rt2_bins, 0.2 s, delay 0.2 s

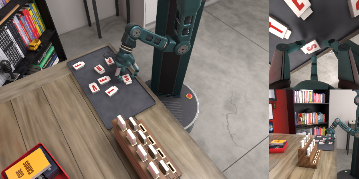R 212 -245 774, 0 0 -100, -85 52 0, 57, tips 0 -37 152, 32 18 152, -32 19 152. Base. Camera 920 -97 1587, -60 -9 -79, -13 99 -1

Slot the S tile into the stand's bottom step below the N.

0 128 128 124 128 128 128 156 128 128 128 128 128 128 128 128 128 128 128 128
